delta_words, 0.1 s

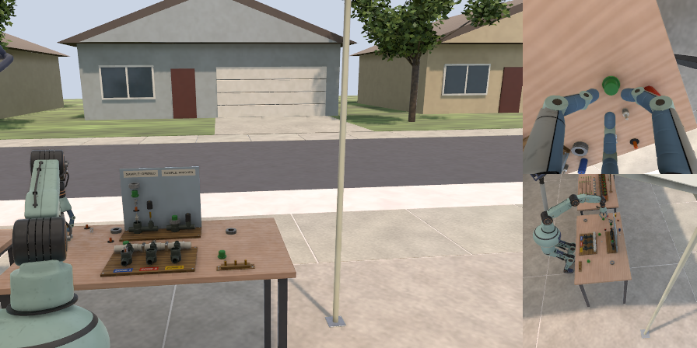R -850 622 1615, 1 100 -1, -54 1 84, 38, tips 0 -27 147, 24 14 147, -24 14 147. Base. Camera 685, 0 23 97, 100 1 0

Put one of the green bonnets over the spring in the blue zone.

R left 1 down 5 away 1 tipaway 0 close 1t500500500i500500500m499500500
